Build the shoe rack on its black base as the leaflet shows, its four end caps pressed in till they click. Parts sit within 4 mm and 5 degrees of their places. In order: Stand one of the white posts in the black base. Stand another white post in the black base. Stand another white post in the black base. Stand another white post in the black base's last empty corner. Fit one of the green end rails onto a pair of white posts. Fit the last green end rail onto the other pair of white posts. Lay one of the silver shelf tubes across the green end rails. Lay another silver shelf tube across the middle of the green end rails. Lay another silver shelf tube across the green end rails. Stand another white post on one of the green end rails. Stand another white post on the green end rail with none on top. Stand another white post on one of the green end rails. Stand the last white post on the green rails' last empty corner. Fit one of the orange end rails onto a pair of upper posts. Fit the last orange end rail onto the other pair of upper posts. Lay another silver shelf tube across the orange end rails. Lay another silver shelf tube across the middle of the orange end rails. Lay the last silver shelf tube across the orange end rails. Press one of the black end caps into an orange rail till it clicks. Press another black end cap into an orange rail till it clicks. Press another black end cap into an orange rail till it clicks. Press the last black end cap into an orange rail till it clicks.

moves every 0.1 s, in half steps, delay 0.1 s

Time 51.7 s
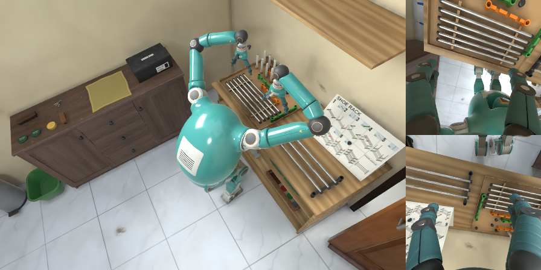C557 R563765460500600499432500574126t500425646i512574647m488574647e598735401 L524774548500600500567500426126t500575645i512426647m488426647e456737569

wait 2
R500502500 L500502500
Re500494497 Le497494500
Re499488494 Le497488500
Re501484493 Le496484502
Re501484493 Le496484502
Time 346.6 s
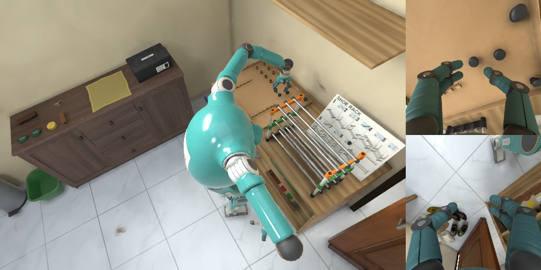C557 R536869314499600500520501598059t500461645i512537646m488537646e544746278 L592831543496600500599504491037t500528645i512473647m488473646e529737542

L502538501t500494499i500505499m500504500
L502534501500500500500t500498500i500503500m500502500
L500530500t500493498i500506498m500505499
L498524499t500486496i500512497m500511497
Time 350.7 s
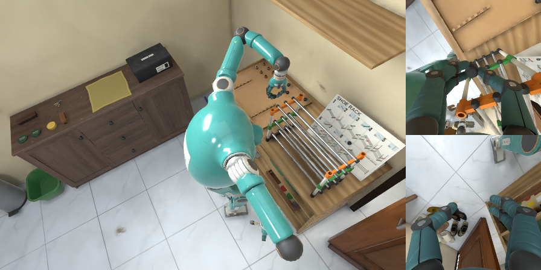C557 R536869314499600499520501598059t500461645i512537646m488537646e544746278 L564768477496600501600504493014t500515645i512485646m488484646e524708540

L473442413e550458456
L479454412
L484468419t500476488i500521491m500521491
L493482437
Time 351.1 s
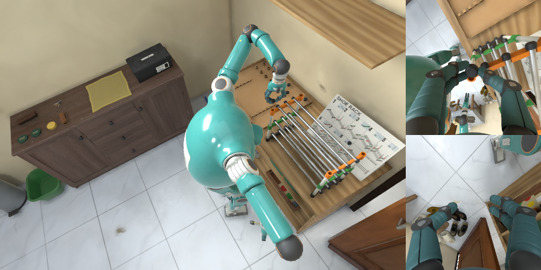C557 R536869314499600500520501598059t500461645i512537646m488537646e544746278 L559757459495600501600505494014t500515645i512485646m488484646e535700530

L496494458
L499500479
hold
hold
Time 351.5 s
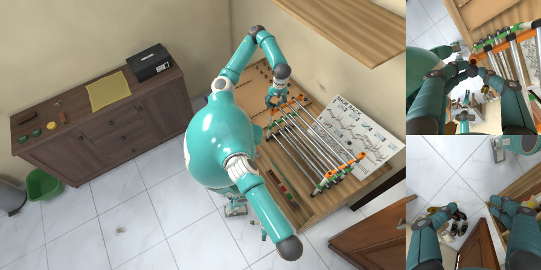C557 R536869314499600500520501598059t500461645i512537646m488537646e544746278 L558755451495600501600505494014t500515645i512485646m488484646e542697523

hold
hold
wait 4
L500514500
L499526502
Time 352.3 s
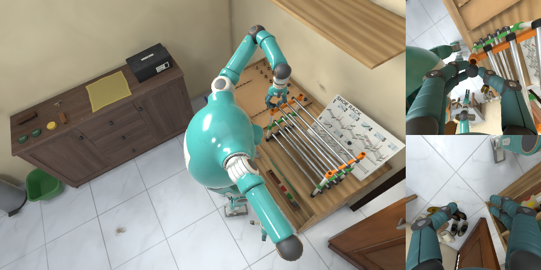C557 R536869314499600500520501598059t500461645i512537646m488537646e544746278 L558755451495600500600505494014t500515645i512485646m488484646e542698523

L500528503
L502520501
L500512500
hold
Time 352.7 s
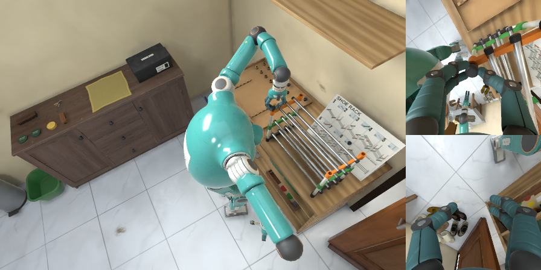C557 R536869314499600500520501598059t500461645i512537646m488537646e544746278 L558761451495600500600505494014t500515645i512485646m488484646e543700524

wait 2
L500502500
L500506500
L500510500
L500512500
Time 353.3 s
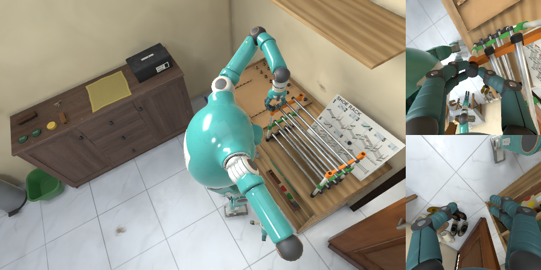C557 R536869314499600500520501598059t500461645i512537646m488537646e544746278 L558761451495600500600505494014t500515645i512485646m488484646e543700524

L500512500
L500508500
hold
hold
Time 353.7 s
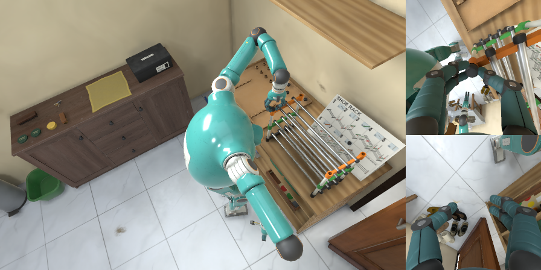C557 R536869314499600500520501598059t500461645i512537646m488537646e544746278 L558764451495600500600505494014t500515645i512485646m488484646e544701524

L500506500
L500514500
L500516500
L500522500
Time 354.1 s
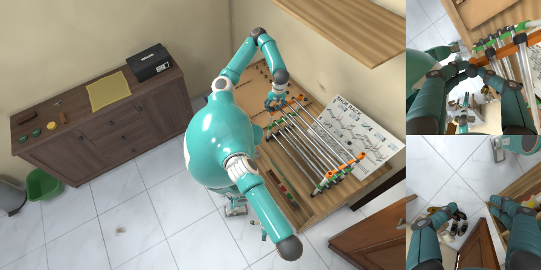C557 R536869314499600500520501598059t500461645i512537646m488537646e544746278 L558764451495600500600505494014t500515645i512485646m488484646e544702524

L499528502e506508499
L497532503e506508499
hold
hold
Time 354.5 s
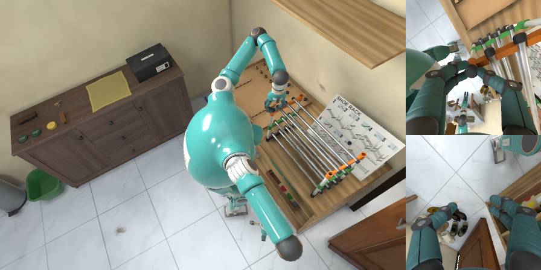C557 R535869313499600500520501598059t500461645i512537646m488537646e544746278 L559765451497600500600503494013t500514643i512484646m488483646e544701524

hold
hold
L499520502
L500510500
L502504501
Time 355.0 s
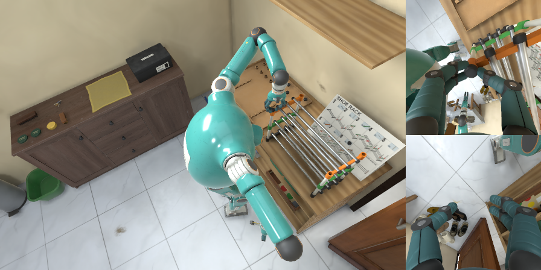C557 R535869314499600500520501598059t500461645i512537646m488537646e544746278 L559765451496600500600504494013t500514643i512484646m488483646e544701524

L500500500t500482492i500516494m500516494
Lt500493497i500506498m500506498
Lt500500499i500499500m500499500
Lt500502500i500498500m500498500
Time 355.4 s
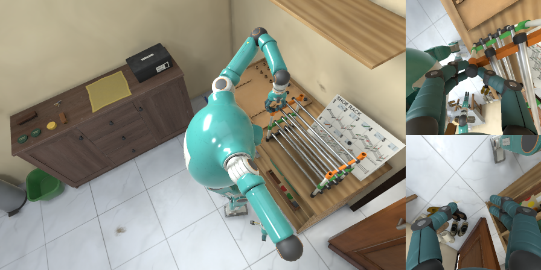C557 R536869314499600499520501598059t500461645i512537646m488537646e544746278 L559764451495600500600505494014t500515644i512484647m488483646e544701523

Lt500502500i500497500m500497500
Lt500503500i500496500m500496500
Lt500507501i500493500m500495500
Lt500509501
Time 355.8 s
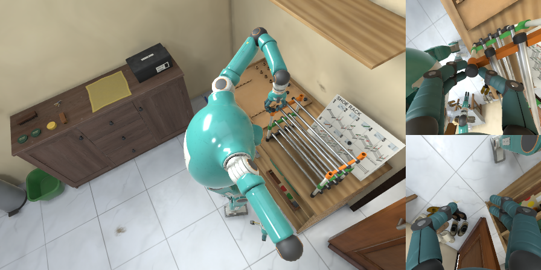C557 R536869314499600500520501598059t500461645i512537646m488537646e544746278 L559764451495600500600505494020t500517644i512481647m488480647e544701523

Lt500506501i500497500m500498500
hold
L502498501t500503501i500497500m500497500
L503482500
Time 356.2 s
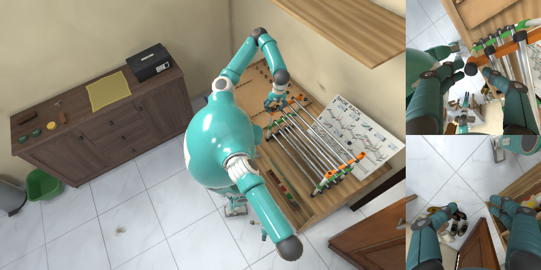C557 R536869314499600500520501598059t500461645i512537646m488537646e544746278 L559764451495600500600505494032t500525645i512476647m488476647e544701523

L502464501
L504464514
L509476530
L518492557
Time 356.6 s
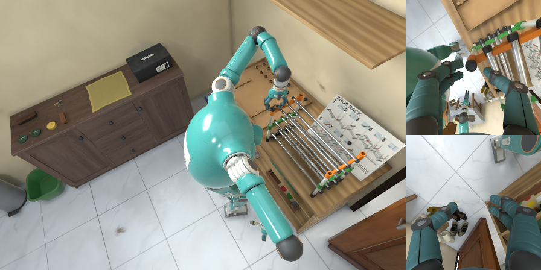C557 R536869314499600500520501598059t500461645i512537646m488537646e544746278 L559759452495600500600505494037t500527646i512473647m488473647e542699524

L526506579
L531522594
L536536595e445526545
L540550590e456528534
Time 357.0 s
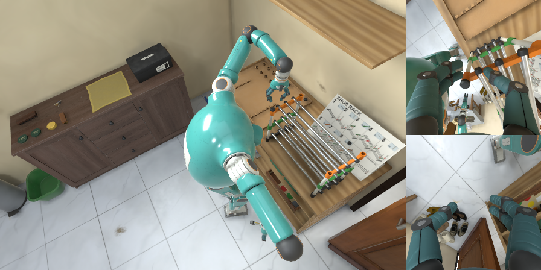C557 R536869314499600500520501598059t500461645i512537646m488537646e544746278 L564759467495600500600505494037t500527646i512473647m488473647e532703533

L542560581e468528526
L543570577502502501500
L543572570
L544578565
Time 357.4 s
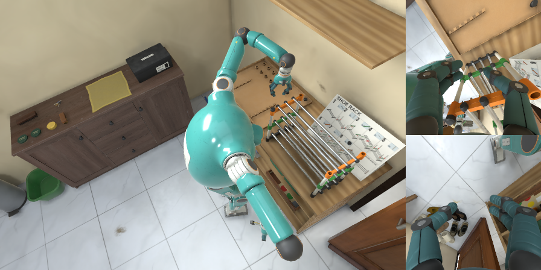C557 R536869314499600500520501598059t500461645i512537646m488537646e544746278 L573771485494600500600506493037t500527646i512473647m488473647e525709539

L546576564
L546576567
L545574568500502500500
L542570571
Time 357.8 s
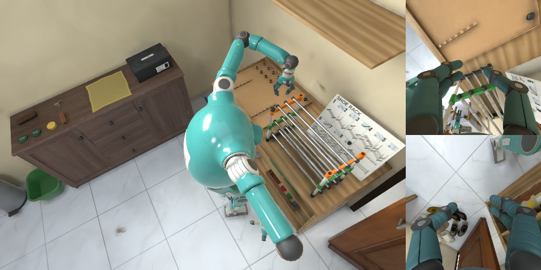C557 R536869314499600500520501598059t500461645i512537646m488537646e544746278 L583788499494600500600506493037t500527646i512473647m488473647e525717541

L541568576e510524500
L540568577
L538570576
L535570576
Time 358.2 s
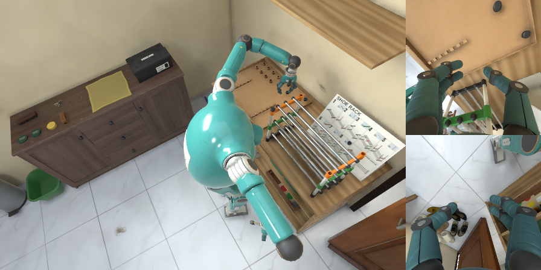C557 R536869314499600499520501598059t500461645i512537646m488537646e544746278 L591803515493600500599507492037t500527646i512473647m488473647e528723541

L535570576
L535568576501502498500
L535568573
L532560565
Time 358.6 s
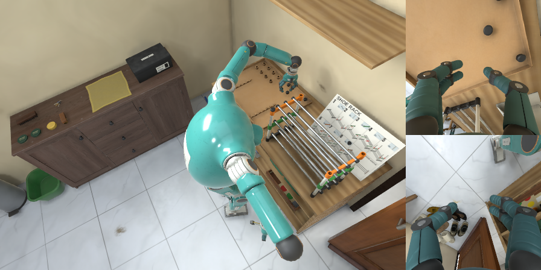C557 R536869314499600500520501598059t500461645i512537646m488537646e544746278 L599818532493600500599507491037t500527646i512473647m488473647e534732539

L525550554502500501500
L520540545
L519534537
L511520522
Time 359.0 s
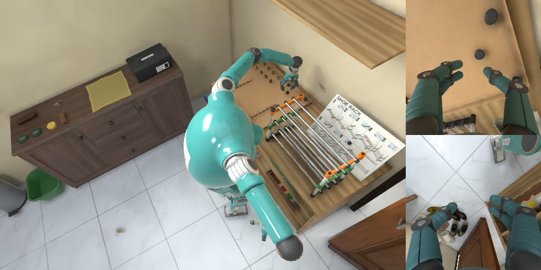C557 R536869314499600500520501598059t500461645i512537646m488537646e544746278 L604829544493600500599507491037t500527646i512473647m488473647e540742535

hold
hold
L500500500
hold
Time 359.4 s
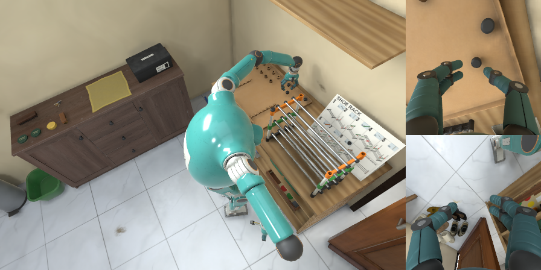C557 R536869314499600500520501598059t500461645i512537646m488537646e544746278 L606832547493600500599507491037t500527646i512473647m488473647e542744533

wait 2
L506514499500500497500
L508528499t500497500i500504500m500503500
L507536498500502497500t500493498i500505499m500505499
L506532499t500498500i500503500m500503500
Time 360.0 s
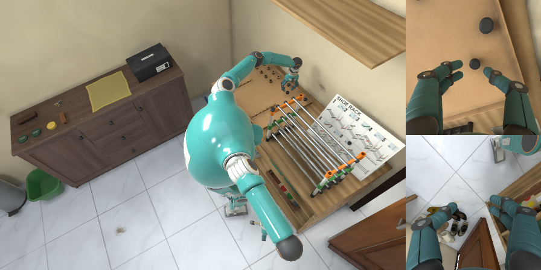C557 R536869314499600500520501598059t500461645i512537646m488537646e544746278 L607835547494600500599506491036t500527646i512473647m488473647e543746532

L502530501500500497500t500492498i500506499m500505499
L502524501t500502500i500500501m500500501
L500512500t500502500i500499500m500499500
Lt500504501
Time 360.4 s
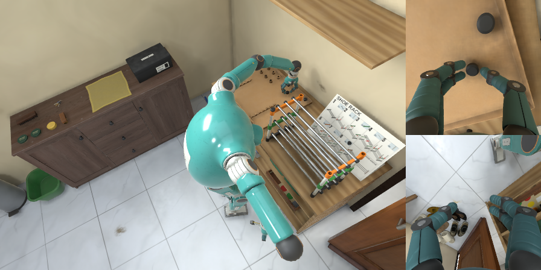C557 R536869314499600500520501598059t500461645i512537646m488537646e544746278 L607841547496600500599504491025t500521644i512479646m488478646e544751530

Li500499500m500499500
Lt500497501i500505500m500504500
Lt500496500i500505500
Lt500495500i500505500m500505500
Lt500495500i500505500m500505500
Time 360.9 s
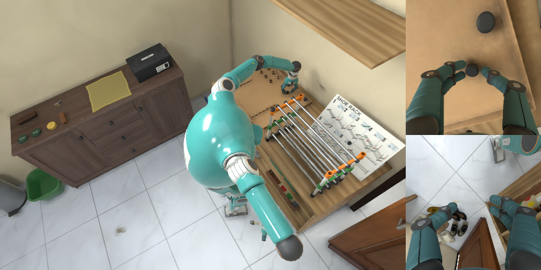C557 R536869314499600500520501598059t500461645i512537646m488537646e544746278 L607842547496600500599504491026t500522646i512480647m488479646e544751530

Lt500495500i500505500m500505500
Lt500495500i500505500m500505500
Lt500499500i500501500m500501500
Lt500489496i500508497m500507497
Lt500480490i500515493m500515493
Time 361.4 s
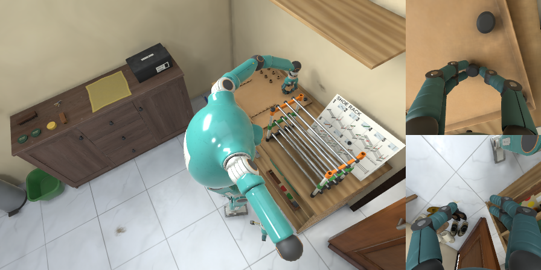C557 R536869314499600500520501598059t500461645i512537646m488537646e544746278 L607841547496600500599504491018t500518646i512484647m488483647e544751530

Lt500473486i500520491m500520491
Lt500475487
Li500520491m500520492
hold
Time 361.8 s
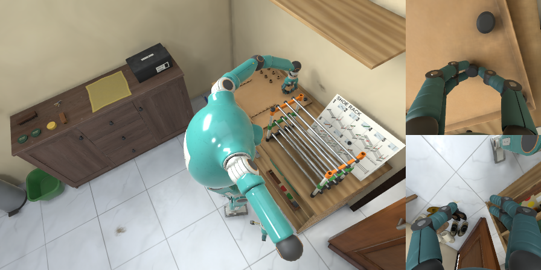C557 R536869314499600500520501598059t500461645i512537646m488537646e544746278 L607842547496600500599504491014t500516645i512485646m488484646e544751530

hold
L500476500
L501450498
L503424484500498500500
L502416466500494500500
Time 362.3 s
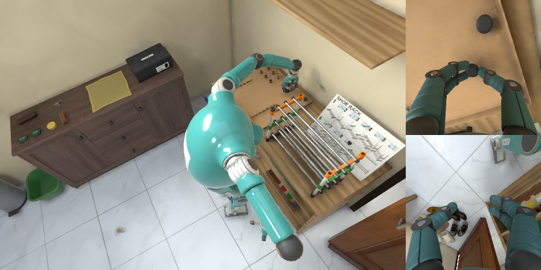C557 R536869314499600500520501598059t500461645i512537646m488537646e544746278 L608836547496600500599504491014t500516645i512485646m488484646e543747532

L503412446500488500500
L505418429499484502500e492440506
L505422416499482502500
L506428411499480502500
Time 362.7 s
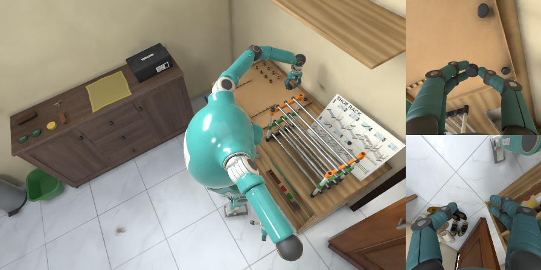C557 R536869314499600500520501598059t500461645i512537646m488537646e544746278 L608819536496600500600504498014t500516645i512485646m488484646e540735535

L506434409500480500500
L506438409500480500500
L506440411499482502500
L505446421499484502500
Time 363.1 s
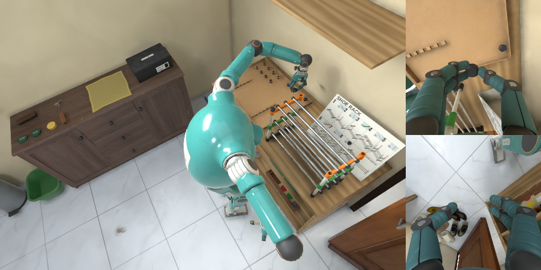C557 R536869314499600499520501598059t500461645i512537646m488537646e544746278 L610804517496600500599504513014t500516645i512485646m488484646e541726534

L503458440499488502500
L502472460
L503488481500498500500
hold
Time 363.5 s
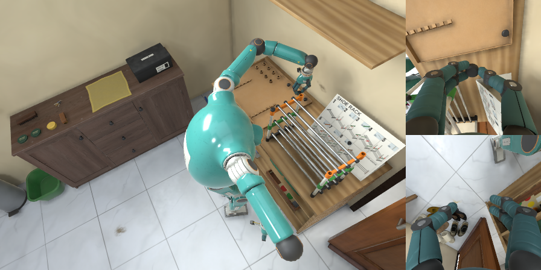C557 R536869314499600500520501598059t500461645i512537646m488537646e544746278 L610795503495600499598505521014t500516645i512485646m488484646e544723531

hold
hold
B500499497
B502497487
B504494472
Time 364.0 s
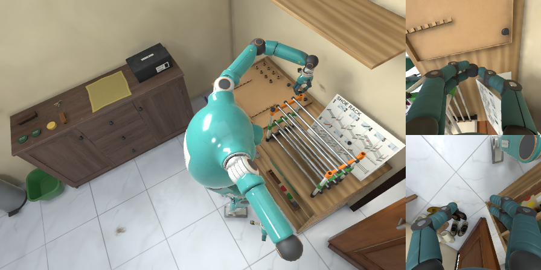C557 R535869314499600499521501598059t500461645i512537646m488537646e543746278 L611794502496600499598504521014t500516645i512485646m488484646e545722530

B506491457
B507489445
B509487436
B509485430
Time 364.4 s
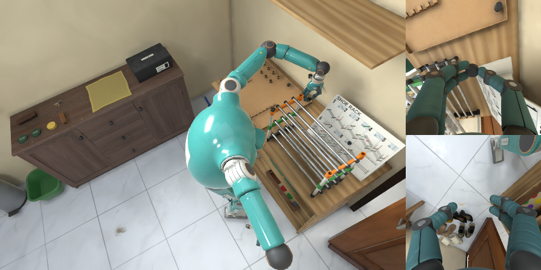C557 R527869306499600500532501595059t500461645i512537646m488537646e531746270 L623794485495600500599505510014t500516645i512485646m488484646e561723520

B510484427
B510484426
B509485429
B508486435
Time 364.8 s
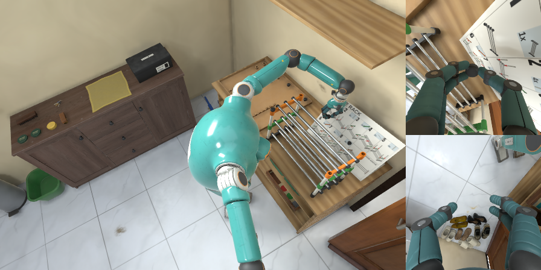C557 R509869294499600500551501586059t500461645i512537646m488537646e505746258 L642794448495600501599505488014t500516645i512485646m488484646e588722496

B507488445
B506491456
B504494470
B502497484
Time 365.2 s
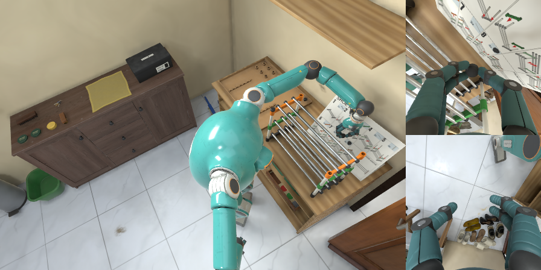C557 R493869288499600500565500576059t500461645i512537646m488537646e482746253 L650794417496600502596505472014t500516645i512485646m488484646e605722474

hold
hold
hold
L500500500
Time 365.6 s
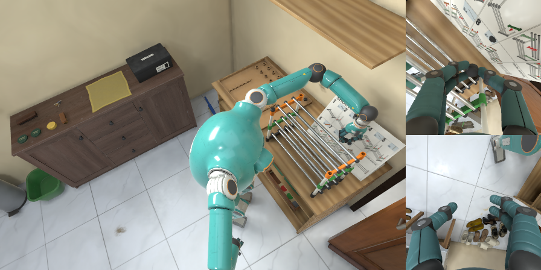C557 R490869287499600500567501574059t500461645i512537646m488537646e479746253 L650794412496600502595505469014t500516645i512485646m488484646e608722470

hold
hold
L499478494
L500452484500498500500
L500428466500494500500
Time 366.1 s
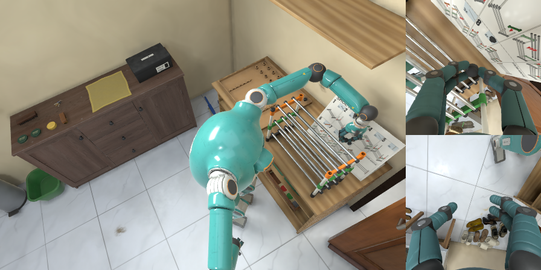C557 R490869287499600500567501574059t500461645i512537646m488537646e479746253 L650793412496600502595505469014t500516645i512485646m488484646e608722470

L497418448500488500500
L497412435500484500500
L498412431500482500500
L496414427500482500500
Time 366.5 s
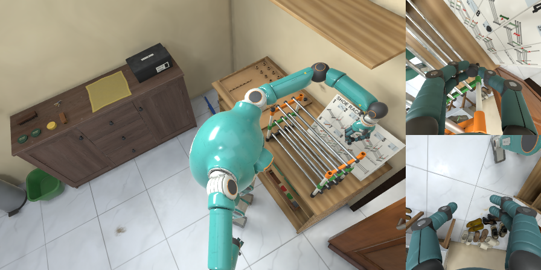C557 R490869287499600500567501574059t500461645i512537646m488537646e479746253 L650776402496600501597504476014t500516645i512485646m488484646e609716462

L496418427500482500500
L496430424500484500500
L497448425500486500500
L497472438500490500500
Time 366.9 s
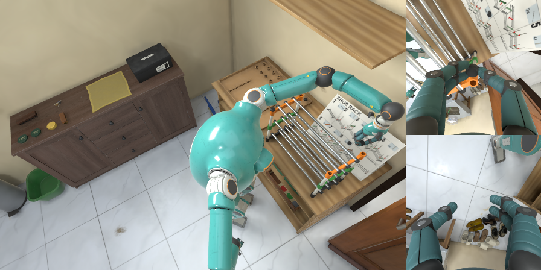C557 R490869287499600500567501574059t500461645i512537646m488537646e479746253 L649759386496600501599504489014t500516645i512485646m488484646e610709447

L497492456
L499500479
hold
hold
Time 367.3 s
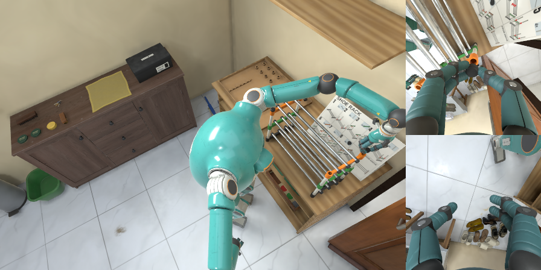C557 R490869287499600500567501574059t500461645i512537646m488537646e479746253 L649755376495600501600505494014t500516645i512485646m488484646e609708437

hold
hold
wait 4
L499514502
L500528503
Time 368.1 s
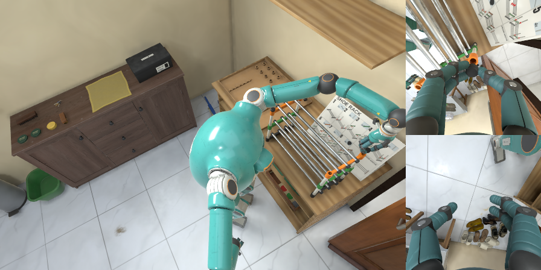C557 R490869287499600500567501574059t500461645i512537646m488537646e479746253 L649755376496600500600504493014t500516645i512485646m488484646e609708437

L500530503
L499522502
hold
L500504500
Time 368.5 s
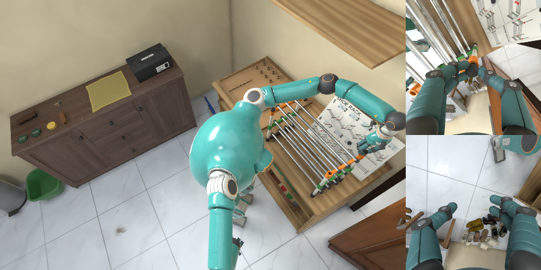C557 R490869287499600500567501574059t500461645i512537646m488537646e479746253 L649761377496600501600505493014t500516645i512485646m488484646e610710439

hold
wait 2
L500504500
L500510500
L500512500
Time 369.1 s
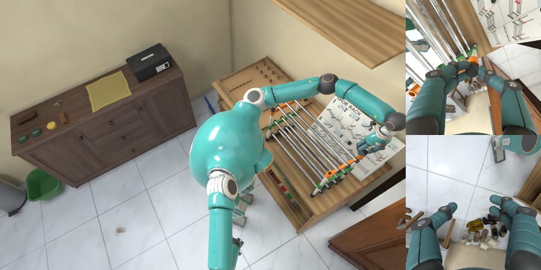C557 R490869287499600500567501574059t500461645i512537646m488537646e479746253 L649762377496600500600504493014t500516645i512485646m488484646e610711439

L500512500
L500508500
hold
L500500500
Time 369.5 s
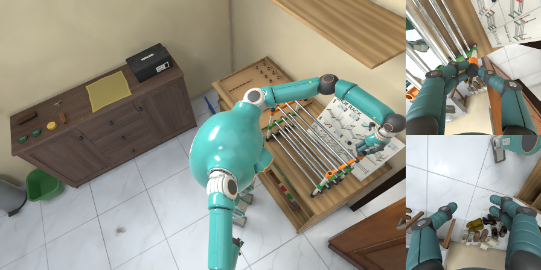C557 R490869287499600500567501574059t500461645i512537646m488537646e479746253 L649764377496600500600504493014t500516645i512485646m488484646e610712439

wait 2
L500506500
L500514500
L500516500
L500522500
L502526501
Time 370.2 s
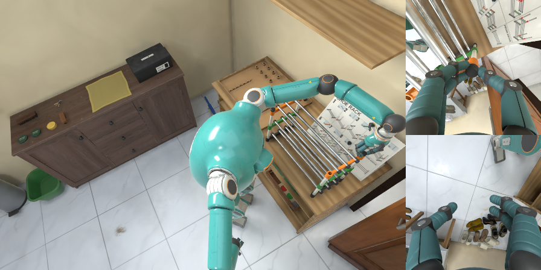C557 R490869287499600500567501574059t500461645i512537646m488537646e479746253 L649764377496600500600504494014t500516645i512485646m488484646e611712439

L502530501
hold
L502528501
hold
hold
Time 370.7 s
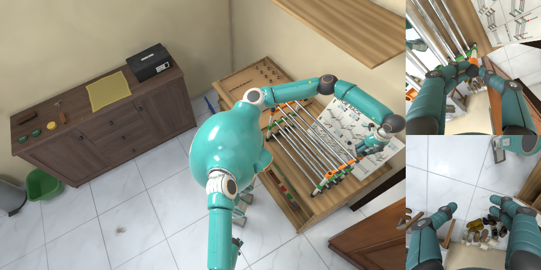C557 R489869287499600500567501574059t500461645i512537646m488537646e479746253 L649765376496600499600504493014t500516644i512486645m488485645e611712439

L502518501
L502510501e498494499
L500504500
L500500500t500481492i500514495m500514495
Lt500493498i500505499m500505499
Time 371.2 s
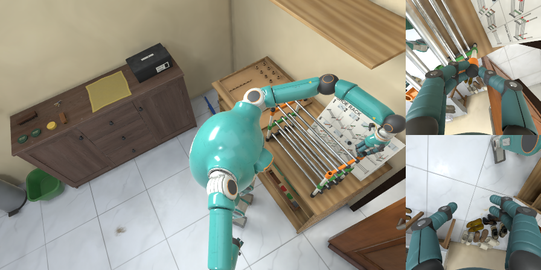C557 R490869287499600500567501574059t500461645i512537646m488537646e479746253 L649765376496600500600504494014t500516644i512485646m488485646e610711439

Lt500501500i500499500m500499500
L500502500t500502500i500498500m500498500
Lt500503499i500497499m500497499
Lt500504499i500496499m500497499
Lt500506500i500493500m500494500
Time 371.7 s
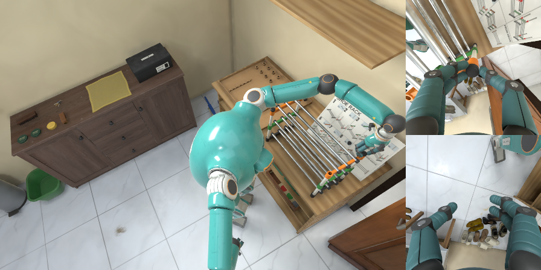C557 R490869287499600500567501574059t500461645i512537646m488537646e479746253 L649764377496600500600504493019t500519645i512483646m488482646e610711439

hold
L500498500m500496501
L500482500t500502501i500498501
L500462503
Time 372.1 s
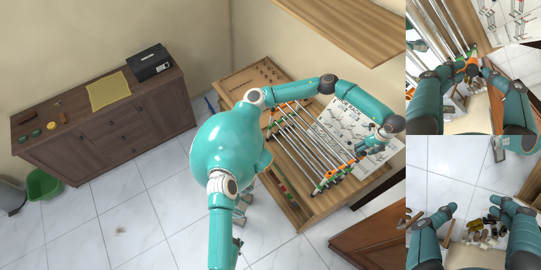C557 R490869287499600500567501574059t500461645i512537646m488537646e479746253 L649764377496600500600504494030t500524645i512477646m488477646e610711439

L498456514
L499462533500498500500m500499500
L497472563500492500500
L495480587500484500500
